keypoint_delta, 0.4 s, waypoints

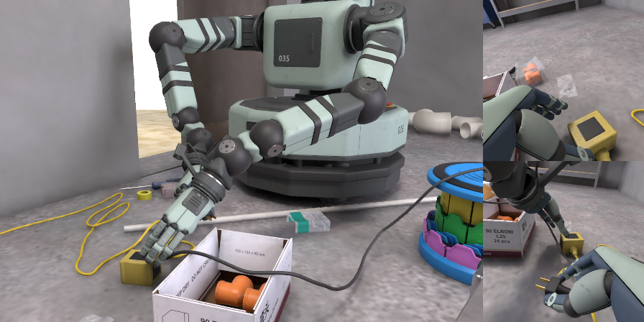R -76 318 788, 48 73 -49, -69 -3 -72, 10, tips 12 24 105, 12 55 106, 6 38 52, -9 36 47. L -146 310 630, -58 81 12, 18 -1 98, 63, tips 13 -3 105, 17 -77 107, 3 -79 105, -10 -79 102. Camera 382, 0 25 97, 100 -1 0

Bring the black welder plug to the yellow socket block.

R500500500494500492507500506t503519494i503481494m500500500 L497511500500498511496498490t500507500i501492498m500496500r500496500
